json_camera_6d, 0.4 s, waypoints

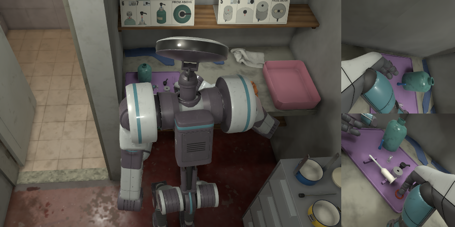R 58 -92 1898, -1 65 76, -41 -70 59, 48, tips 22 11 153, 21 104 154, 8 55 93. L -150 -144 1828, 45 -57 68, 79 -11 -61, 108, tips 21 6 153, 30 -122 155, 6 -122 154. Base. Camera 1480, 4 -60 -80
{"right": {"position": [0.058, -0.092, 1.898], "rotation": [-0.913, 0.302, -0.275, -0.408, -0.698, 0.588], "gripper": 0.048, "thumb": [0.022, 0.011, 0.153], "index": [0.021, 0.104, 0.154], "middle": [0.008, 0.055, 0.093]}, "left": {"position": [-0.150, -0.144, 1.828], "rotation": [-0.425, -0.811, -0.403, 0.787, -0.111, -0.607], "gripper": 0.108, "thumb": [0.021, 0.006, 0.153], "index": [0.030, -0.122, 0.155], "middle": [0.006, -0.122, 0.154]}, "base": [0.000, 0.000, 0.000]}

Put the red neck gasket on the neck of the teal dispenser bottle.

{"right": {"position": [0.048, -0.111, 1.910], "rotation": [-0.913, 0.304, -0.273, -0.408, -0.691, 0.597], "gripper": 0.049, "thumb": [0.022, 0.011, 0.153], "index": [0.021, 0.106, 0.155], "middle": [0.009, 0.054, 0.094]}, "left": {"position": [-0.150, -0.144, 1.828], "rotation": [-0.425, -0.811, -0.403, 0.786, -0.111, -0.608], "gripper": 0.108, "thumb": [0.022, 0.006, 0.153], "index": [0.030, -0.122, 0.155], "middle": [0.006, -0.122, 0.154]}, "base": [0.000, 0.000, 0.000]}
